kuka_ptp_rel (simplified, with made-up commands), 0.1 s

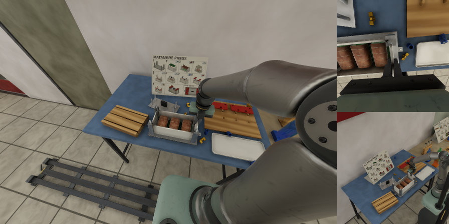R joints 28 4 43 126 -4 52 19, 390 89 950, -1 0 -100, -1 -100 0, 5. Torso joints 441. Base. Head 12 50. Camera 8 167 1449, 63 14 -76, 22 -98 0

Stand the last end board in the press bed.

PTP_REL {A1 -0.68, A2 1.73, A3 -0.20, A4 0.90, A5 -1.93, A6 -1.97, A7 1.87}
GRIP(0.0)
